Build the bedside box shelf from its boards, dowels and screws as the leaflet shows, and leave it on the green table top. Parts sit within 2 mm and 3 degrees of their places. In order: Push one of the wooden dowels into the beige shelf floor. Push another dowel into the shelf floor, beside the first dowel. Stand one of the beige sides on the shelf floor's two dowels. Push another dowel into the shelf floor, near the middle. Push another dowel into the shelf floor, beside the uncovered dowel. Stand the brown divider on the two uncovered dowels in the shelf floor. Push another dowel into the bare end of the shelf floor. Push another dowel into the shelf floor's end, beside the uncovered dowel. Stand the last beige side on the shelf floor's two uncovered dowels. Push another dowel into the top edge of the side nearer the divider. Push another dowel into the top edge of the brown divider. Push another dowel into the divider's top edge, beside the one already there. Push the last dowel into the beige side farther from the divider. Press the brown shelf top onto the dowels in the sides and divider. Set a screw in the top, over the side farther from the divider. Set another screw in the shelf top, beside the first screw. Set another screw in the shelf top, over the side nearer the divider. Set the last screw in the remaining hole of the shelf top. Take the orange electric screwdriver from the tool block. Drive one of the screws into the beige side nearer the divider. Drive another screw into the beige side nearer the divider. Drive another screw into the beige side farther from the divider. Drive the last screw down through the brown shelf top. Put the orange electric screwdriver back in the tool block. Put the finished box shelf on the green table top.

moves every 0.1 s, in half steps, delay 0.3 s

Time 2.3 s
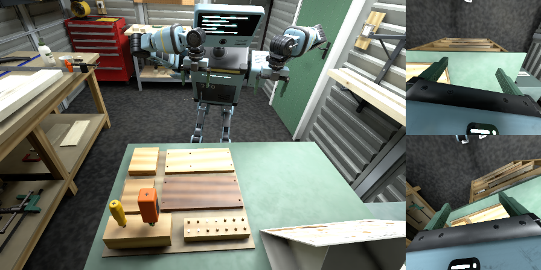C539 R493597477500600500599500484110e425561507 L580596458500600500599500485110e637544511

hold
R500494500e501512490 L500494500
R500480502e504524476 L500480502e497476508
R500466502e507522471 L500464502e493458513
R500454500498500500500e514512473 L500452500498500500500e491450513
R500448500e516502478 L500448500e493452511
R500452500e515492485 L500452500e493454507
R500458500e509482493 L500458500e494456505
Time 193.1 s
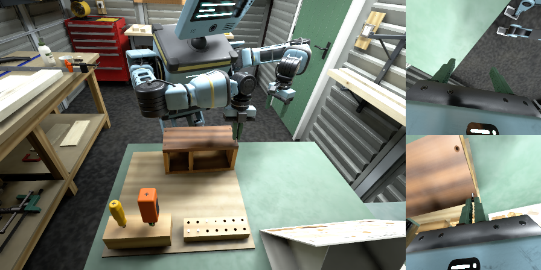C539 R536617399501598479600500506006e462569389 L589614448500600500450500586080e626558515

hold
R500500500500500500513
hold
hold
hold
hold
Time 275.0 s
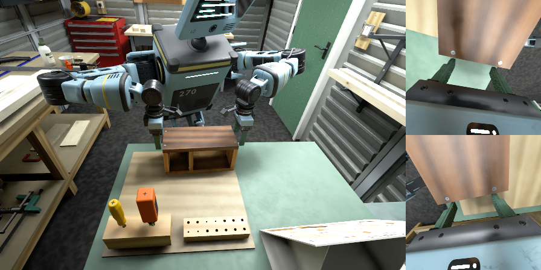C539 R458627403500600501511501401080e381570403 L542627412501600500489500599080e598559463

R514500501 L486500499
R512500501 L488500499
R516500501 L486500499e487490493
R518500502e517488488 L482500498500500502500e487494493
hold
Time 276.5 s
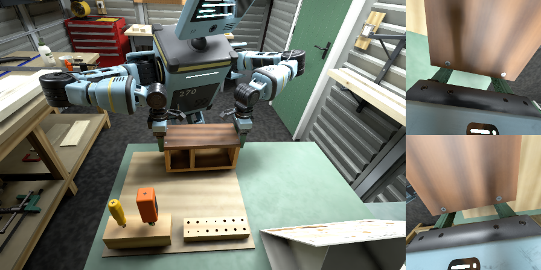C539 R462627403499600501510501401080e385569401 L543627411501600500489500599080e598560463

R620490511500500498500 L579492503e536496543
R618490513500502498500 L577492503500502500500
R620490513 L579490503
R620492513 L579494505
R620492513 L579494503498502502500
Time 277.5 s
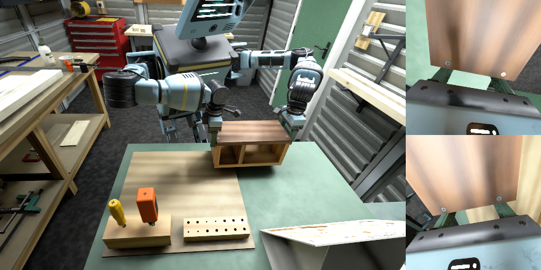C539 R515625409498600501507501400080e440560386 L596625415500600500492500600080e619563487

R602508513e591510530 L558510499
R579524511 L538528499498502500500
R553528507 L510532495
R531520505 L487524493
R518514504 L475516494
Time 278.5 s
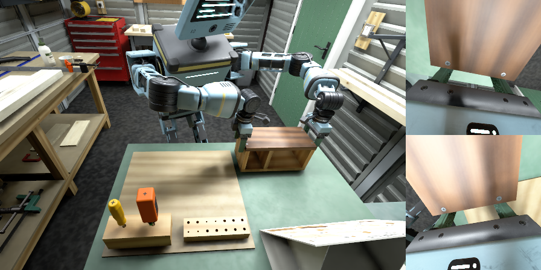C539 R543634411499600500506500400080e470567393 L625635417501600500493500600080e623570494

R506500503 L479498494
R498498504 L489496495
R484486501 L506486495e498490496
R472468501 L522468498e498482500
R472436497 L524438502e498472504
R480408502500500502530 L517414506500500500530
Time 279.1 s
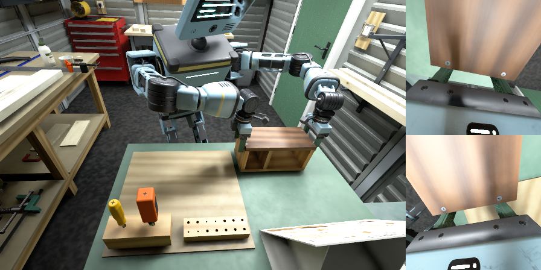C539 R543634412500600500506500400080e469567392 L624634417500600500494500600080e623570493

R474396519 L510400519500500500500
R459408538 L503404538
R450416547500500500500 L499410550
R450430549 L495428555
R461450538 L496450545
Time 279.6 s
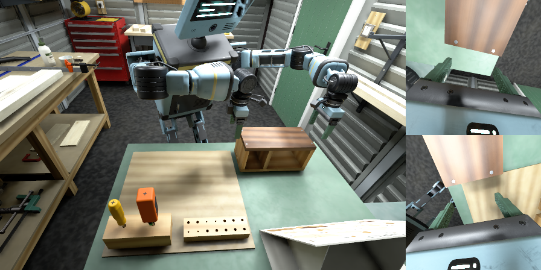C539 R535613414500600500506500400101e462556392 L629614419500600500494500600102e622563495

R476468526 L497466528
R489486513 L499484512
hold
L500500500
R500500500
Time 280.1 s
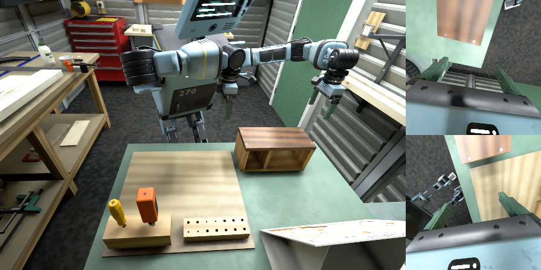C539 R525599424500600500506500400110e455547393 L628599430500600500494500600110e624557506

hold
hold
hold
hold
hold
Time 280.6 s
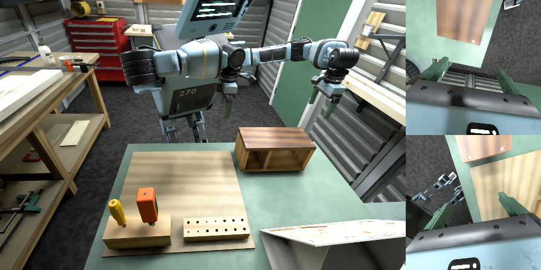C539 R525599424500600500506500400110e454546393 L628599430500600500493500600110e624557507

hold
hold
hold
hold
hold
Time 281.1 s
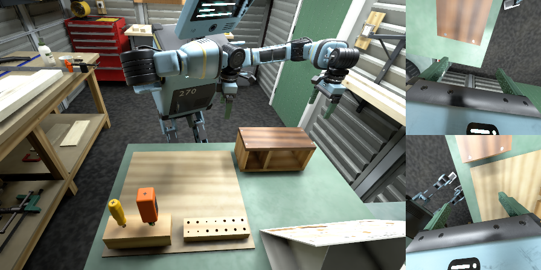C539 R525599424500600500506500400110e454546393 L628599430500600500493500600110e624557507

done
